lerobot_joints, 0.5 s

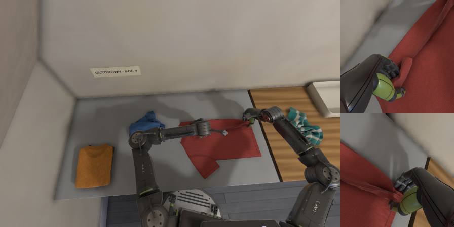R joints 95 31 -100 68 87 -62 23, 623 -179 26, -21 -6 -98, 94 27 -22, 35, tips 15 22 124, 21 72 125, 4 72 125, -13 72 122, -28 74 109. L joints 79 32 -77 105 59 -91 70, 491 86 28, -21 0 -98, -98 0 21, 35, tips 15 -22 124, 21 -72 125, 4 -72 125, -13 -72 122, -27 -74 109. Torso joints 263. Base. Camera 121 188 920, 45 10 -89, 22 -98 0
{"right_j1.pos": 95.2, "right_j2.pos": 31.2, "right_j3.pos": -99.7, "right_j4.pos": 68.2, "right_j5.pos": 87.4, "right_j6.pos": -62.2, "right_j7.pos": 22.8, "right_grip.pos": 36, "right_thumb_x.pos": 15.2, "right_thumb_y.pos": 22.0, "right_thumb_z.pos": 124.3, "right_index_x.pos": 21.3, "right_index_y.pos": 71.8, "right_index_z.pos": 125.2, "right_middle_x.pos": 3.8, "right_middle_y.pos": 71.6, "right_middle_z.pos": 125.3, "right_ring_x.pos": -12.6, "right_ring_y.pos": 71.9, "right_ring_z.pos": 121.8, "right_little_x.pos": -27.7, "right_little_y.pos": 74.1, "right_little_z.pos": 109.0, "left_j1.pos": 79.5, "left_j2.pos": 31.7, "left_j3.pos": -76.7, "left_j4.pos": 105.0, "left_j5.pos": 59.4, "left_j6.pos": -91.2, "left_j7.pos": 69.6, "left_grip.pos": 36, "left_thumb_x.pos": 15.0, "left_thumb_y.pos": -21.9, "left_thumb_z.pos": 124.4, "left_index_x.pos": 21.0, "left_index_y.pos": -72.0, "left_index_z.pos": 125.2, "left_middle_x.pos": 4.0, "left_middle_y.pos": -71.7, "left_middle_z.pos": 124.9, "left_ring_x.pos": -12.6, "left_ring_y.pos": -71.7, "left_ring_z.pos": 121.9, "left_little_x.pos": -27.5, "left_little_y.pos": -74.4, "left_little_z.pos": 108.9, "t1.pos": 263.2, "forward.pos": 0.0, "left.pos": 0.0, "turn_left.pos": 0.0}

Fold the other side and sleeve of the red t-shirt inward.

{"right_j1.pos": 97.2, "right_j2.pos": 37.2, "right_j3.pos": -101.8, "right_j4.pos": 79.0, "right_j5.pos": 85.7, "right_j6.pos": -61.8, "right_j7.pos": 28.1, "right_grip.pos": 36, "right_thumb_x.pos": 15.1, "right_thumb_y.pos": 21.8, "right_thumb_z.pos": 124.5, "right_index_x.pos": 21.4, "right_index_y.pos": 71.7, "right_index_z.pos": 125.2, "right_middle_x.pos": 3.8, "right_middle_y.pos": 72.1, "right_middle_z.pos": 125.1, "right_ring_x.pos": -12.7, "right_ring_y.pos": 71.7, "right_ring_z.pos": 121.9, "right_little_x.pos": -28.3, "right_little_y.pos": 73.6, "right_little_z.pos": 109.4, "left_j1.pos": 78.6, "left_j2.pos": 33.5, "left_j3.pos": -76.2, "left_j4.pos": 114.9, "left_j5.pos": 59.8, "left_j6.pos": -94.5, "left_j7.pos": 74.7, "left_grip.pos": 37, "left_thumb_x.pos": 15.0, "left_thumb_y.pos": -22.0, "left_thumb_z.pos": 124.4, "left_index_x.pos": 21.0, "left_index_y.pos": -71.8, "left_index_z.pos": 125.1, "left_middle_x.pos": 4.6, "left_middle_y.pos": -71.7, "left_middle_z.pos": 124.8, "left_ring_x.pos": -12.7, "left_ring_y.pos": -71.7, "left_ring_z.pos": 121.9, "left_little_x.pos": -27.4, "left_little_y.pos": -74.4, "left_little_z.pos": 108.9, "t1.pos": 262.4, "forward.pos": 0.0, "left.pos": 0.0, "turn_left.pos": 0.0}
